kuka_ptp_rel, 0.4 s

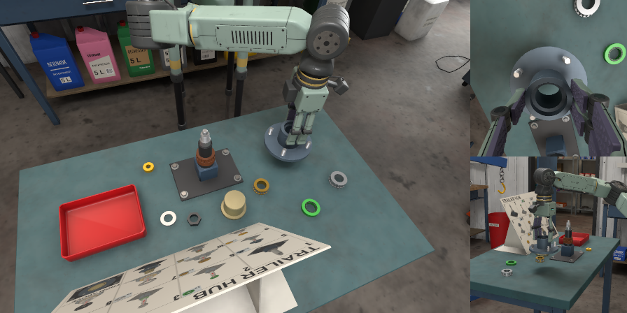R joints 35 113 -76 96 -65 100 -22, 686 151 145, 0 0 -100, 100 -2 0, 56. Torso joints 606. Base. Camera 1106 -88 642, -57 14 -81, 15 99 7

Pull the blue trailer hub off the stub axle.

PTP_REL {A1 -2.29, A2 -3.87, A3 -5.18, A4 4.04, A5 -4.32, A6 -5.50, A7 3.57}
GRIP(45.7)
SET_torso({t1 1.6})
